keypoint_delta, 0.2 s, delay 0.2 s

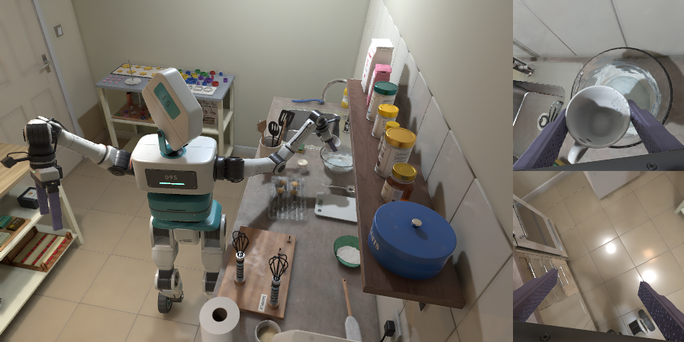R -598 784 748, -1 94 -35, -68 25 69, 128. L 454 1018 1589, 49 79 37, 20 32 -93, 87. Base. Camera 1193, 2 61 79, 100 -4 0

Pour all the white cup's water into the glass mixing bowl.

R501500498499501501499501501 L488499426492497483520514466 B500500500
